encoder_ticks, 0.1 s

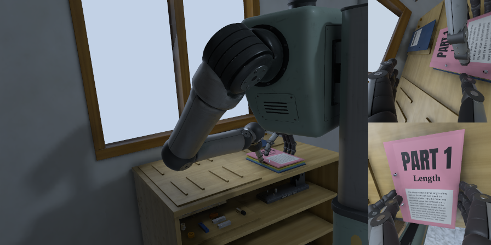R joints 89 89 -117 120 -55 -6 -138, 358 -399 44, 10 20 -97, -26 -94 -22, 116, tips 0 -67 145, 23 66 147, 0 66 147, -23 66 147. L joints 44 1 -96 94 9 -52 86, 435 -299 84, 55 -65 -52, -69 -1 -72, 126, tips 0 74 145, 23 -74 147, 0 -74 147, -23 -74 147. Torso joints 747. Base. Camera -289 700 495, 74 -64 -22, -67 -74 -10
3060,3065,719,3416,1425,1977,476,116,0,-67,145,23,66,147,0,66,147,-23,66,147,2553,2065,960,3121,2149,1458,3030,126,0,74,145,23,-74,147,0,-74,147,-23,-74,147,747,0,0,2048

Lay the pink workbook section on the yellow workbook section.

3059,3069,720,3417,1429,1983,470,100,0,-68,145,23,58,148,0,58,149,-23,59,149,2553,2063,951,3121,2175,1462,3029,126,0,76,145,23,-74,147,0,-74,147,-23,-74,147,747,0,0,2048
